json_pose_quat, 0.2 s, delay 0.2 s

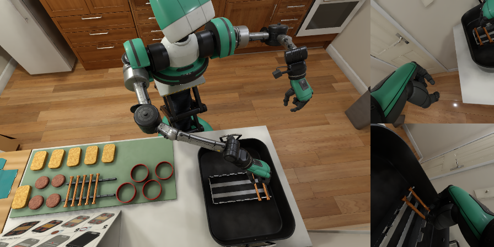R 678 86 96, 48 -4 -88, 28 95 11, 6, tips 15 31 125, 15 62 125, 6 43 74, -10 40 66, -21 40 59. L 467 350 202, 0 0 -100, -98 -18 0, 10, tips 15 -29 124, 15 -64 125, 7 -44 74, -10 -40 66, -21 -39 59. Base. Camera 731 -235 846, -48 17 -86, 37 93 -2
{"right": {"position": [0.678, 0.086, 0.096], "rotation": [0.246, 0.153, 0.957, 0.017], "gripper": 0.006, "thumb": [0.015, 0.031, 0.125], "index": [0.015, 0.062, 0.125], "middle": [0.006, 0.043, 0.074], "ring": [-0.010, 0.040, 0.066], "little": [-0.021, 0.040, 0.059]}, "left": {"position": [0.467, 0.350, 0.202], "rotation": [0.001, -0.767, 0.642, 0.000], "gripper": 0.010, "thumb": [0.015, -0.029, 0.124], "index": [0.015, -0.064, 0.125], "middle": [0.007, -0.044, 0.074], "ring": [-0.010, -0.040, 0.066], "little": [-0.021, -0.039, 0.059]}, "base": [0.000, 0.000, 0.000]}

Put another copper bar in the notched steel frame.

{"right": {"position": [0.649, 0.010, 0.137], "rotation": [0.242, 0.151, 0.958, 0.001], "gripper": 0.007}, "left": {"index": [0.016, -0.064, 0.125], "middle": [0.006, -0.043, 0.073]}}
